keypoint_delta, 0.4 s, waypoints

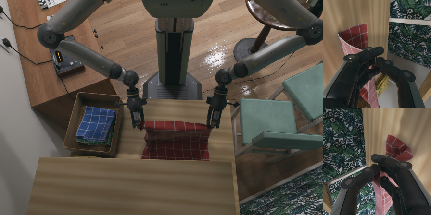R -141 1052 337, 12 65 -75, -9 76 64, 0, tips 0 -5 145, 23 -1 144, 0 12 149, -23 -5 145. L 221 1033 330, -15 66 -74, -14 -75 -65, 0, tips 0 6 144, 23 3 144, 0 -7 149, -23 2 144. Base. Camera 2008, -2 93 38, 100 3 0

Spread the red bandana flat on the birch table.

R501532532499508507499507508t500512494i500500501m500487495r500499500 L501534535500510508501509510t500491496i500500500m500511495r500500500 B500500500
